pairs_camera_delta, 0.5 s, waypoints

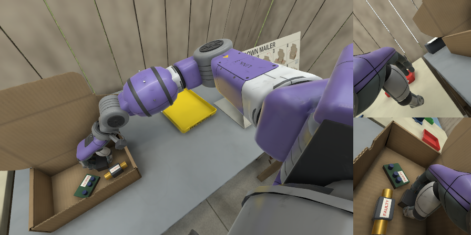R -256 154 485, 0 67 75, -93 28 -25, 30, tips 16 23 124, 21 68 125, 4 68 125, -12 67 122. L -465 337 267, -27 17 95, 39 92 -5, 60, tips 15 -9 124, 22 -84 126, 4 -84 125, -13 -85 122. Base. Head -46 48. Camera 1266, 0 -67 -75

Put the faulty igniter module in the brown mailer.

R: position x=+0 y=+0 z=+0 grip=+7 thumb thumb_x=+0 thumb_y=-3 thumb_z=+0 index index_x=+0 index_y=+3 index_z=+0 middle middle_x=+0 middle_y=+4 middle_z=+0 ring ring_x=+0 ring_y=+4 ring_z=+0 | L: position x=+0 y=+0 z=+0 grip=+1 thumb thumb_x=+0 thumb_y=+0 thumb_z=+0 index index_x=+0 index_y=+0 index_z=+0 middle middle_x=+0 middle_y=+0 middle_z=+0 ring ring_x=+0 ring_y=-1 ring_z=+0 | base forward=+0 left=+0 turn_left=+0.0
